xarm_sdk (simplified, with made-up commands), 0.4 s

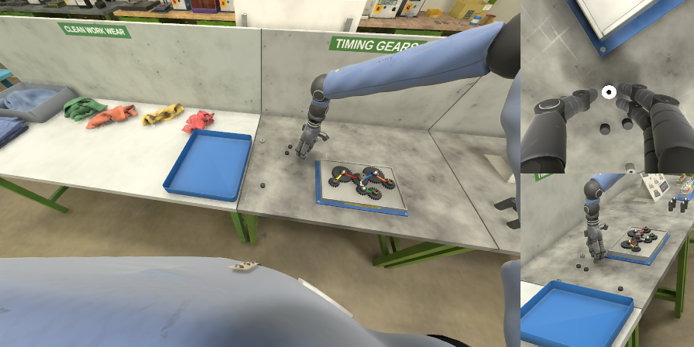R 804 24 29, 0 0 -100, -91 41 0, 31, tips 0 -27 177, 15 27 178, -15 26 178. Base. Camera 126 23 713, 54 21 -81, 35 -93 0
arm.set_servo_cartesian([803.8, 23.8, 28.7, -179.9, -0.3, -114.5])
arm.set_gripper_position(176)
arm.move_thumb(0.0, -27.5, 177.0)
arm.move_index(15.2, 26.6, 177.9)
arm.move_middle(-15.2, 26.4, 178.0)
base.move(0.0, 0.0, 0.0)

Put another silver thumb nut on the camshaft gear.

arm.set_servo_cartesian([803.2, 23.2, 14.5, -179.9, -0.3, -114.5])
arm.set_gripper_position(121)
arm.move_thumb(0.0, -21.5, 176.9)
arm.move_index(15.2, 22.6, 177.9)
arm.move_middle(-15.2, 21.4, 178.0)
